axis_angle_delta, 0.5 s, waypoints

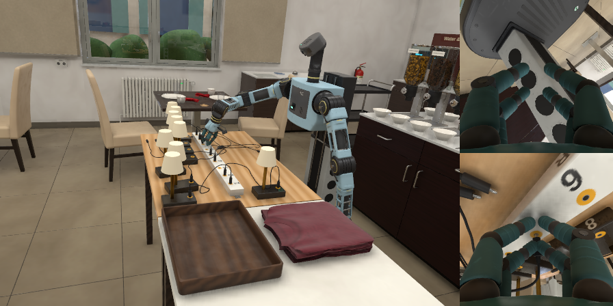R 559 -175 853, 27 -21 -94, 73 68 6, 2, tips 18 -9 130, 19 10 131, -19 6 129, -19 -5 129. L -27 224 472, -10 -77 -63, 66 -53 53, 17, tips 19 17 131, 19 -17 131, -19 -16 131, -19 17 131. Base. Camera 966 1540 1465, -29 -89 -36, -96 28 7

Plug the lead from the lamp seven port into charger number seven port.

right position: 0.2 -0.1 0.4; rotation: 0.60 0.73 -0.32 0.3; gripper: 0.5; thumb: 0.2 -0.3 0.1; index: 0.0 0.0 0.0; middle: 0.0 0.6 0.2; ring: 0.0 -0.8 0.2
left position: 0.1 0.0 0.1; rotation: -0.12 0.98 -0.15 0.8; gripper: 1.8; thumb: 0.0 0.0 -0.1; index: 0.0 -0.1 -0.1; middle: 0.0 0.0 0.0; ring: 0.0 0.0 0.0
base: 0.0 0.0 0.0
